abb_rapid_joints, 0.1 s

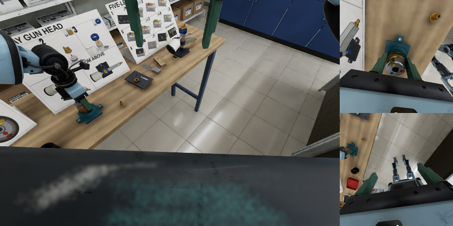R joints 119 7 -66 91 108 -115 91, 366 6 393, 0 0 -100, 0 -100 0, 110. L joints -51 128 37 99 -77 58 -3, 459 370 66, 0 1 -100, -64 -77 0, 49. Torso joints 496. Base. Camera 113 3 528, 56 2 -83, 4 -100 0
T_ROB_R: MoveAbsJ [118.8,7.4,-65.6,90.5,107.9,-115.2,90.6], vmax, fine, tool0;
T_ROB_R: g_MoveTo 110.0;
T_ROB_L: MoveAbsJ [-51.0,128.4,37.4,99.4,-77.3,57.6,-2.8], vmax, fine, tool0;
T_ROB_L: g_MoveTo 49.4;
Set_torso [496.1];
Set_base [0.0,0.0,0.0];

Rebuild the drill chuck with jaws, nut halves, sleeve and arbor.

T_ROB_L: g_MoveTo 62.4;
Set_base [-0.1,0.1,0.0];
